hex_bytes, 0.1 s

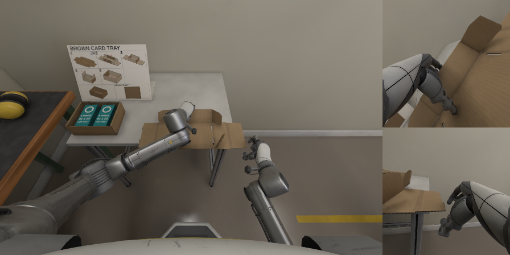R 265 650 385, -27 78 57, 42 -44 79, 27, tips 15 21 122, 17 81 123, 6 47 80, -11 43 71. L -18 615 551, -7 93 36, -42 30 -86, 72, tips 9 9 133, 17 -112 134, 6 -47 80, -11 -43 71. Base. Head 0 52. Camera 648, 0 79 62, 100 0 0

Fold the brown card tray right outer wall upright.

80D8057F7800800800BBA8008008008008008008008008008008008008008008008008008004B3800800800800800800800800800800800800800800800800800
